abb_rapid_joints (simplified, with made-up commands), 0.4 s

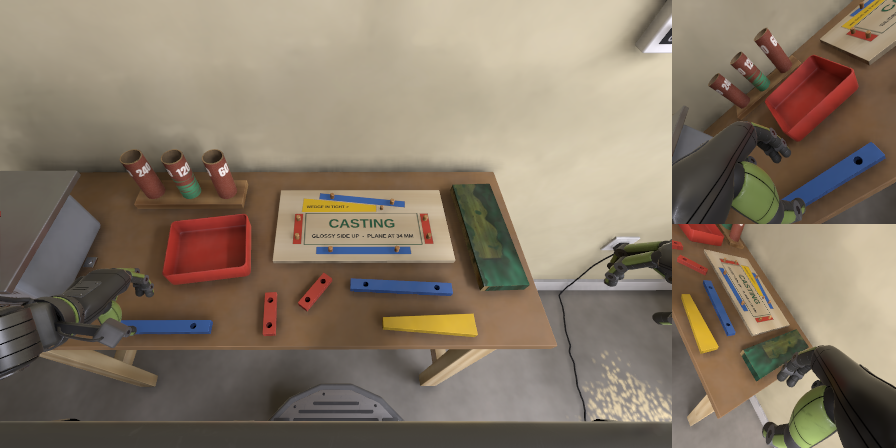R joints 86 122 -96 129 104 -48 -32, 262 -419 968, 1 -1 -100, 86 50 1, 52, tips 15 13 124, 24 79 125, 6 81 125, -10 40 66, -21 39 60. L joints 82 100 -127 139 13 -42 74, 285 345 845, 0 0 -100, -100 1 0, 52, tips 15 -13 124, 24 -80 125, 6 -81 125, -10 -40 66, -21 -39 60. Torso joints 439. Base. Head 0 56. Camera 91 0 1397, 56 0 -83, 0 -100 0
T_ROB_R: MoveAbsJ [86.3,122.3,-95.8,129.0,104.0,-48.1,-31.6], v10, fine, tool0;
T_ROB_R: g_MoveTo 51.8;
T_ROB_R: Set_thumb [15.1,13.4,124.4];
T_ROB_R: Set_index [23.8,79.5,125.4];
T_ROB_R: Set_middle [5.9,81.0,125.4];
T_ROB_R: Set_ring [-10.2,40.2,65.9];
T_ROB_R: Set_little [-21.4,39.3,59.7];
T_ROB_L: MoveAbsJ [82.4,100.1,-127.1,138.6,12.8,-42.2,73.9], v10, fine, tool0;
T_ROB_L: g_MoveTo 51.8;
T_ROB_L: Set_thumb [15.1,-13.4,124.3];
T_ROB_L: Set_index [23.8,-79.5,125.4];
T_ROB_L: Set_middle [5.8,-80.9,125.4];
T_ROB_L: Set_ring [-10.2,-40.1,65.9];
T_ROB_L: Set_little [-21.3,-39.4,60.0];
Set_torso [439.5];
Set_base [0.0,0.0,0.0];
Set_head [0.0,55.9];

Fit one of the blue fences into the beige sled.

T_ROB_R: g_MoveTo 50.0;
T_ROB_R: Set_thumb [15.1,14.4,124.3];
T_ROB_R: Set_index [23.7,78.7,125.3];
T_ROB_R: Set_middle [6.0,79.0,125.4];
T_ROB_R: Set_ring [-9.7,40.2,66.3];
T_ROB_L: MoveAbsJ [77.9,96.1,-130.0,139.7,1.2,-45.1,85.0], v80, fine, tool0;
T_ROB_L: g_MoveTo 50.0;
T_ROB_L: Set_thumb [15.1,-14.4,124.3];
T_ROB_L: Set_index [23.7,-78.7,125.3];
T_ROB_L: Set_middle [5.8,-78.9,125.4];
T_ROB_L: Set_ring [-9.7,-40.2,66.3];
T_ROB_L: Set_little [-21.2,-39.4,58.9];
Set_base [0.1,0.0,0.0];
Set_head [0.1,55.9];
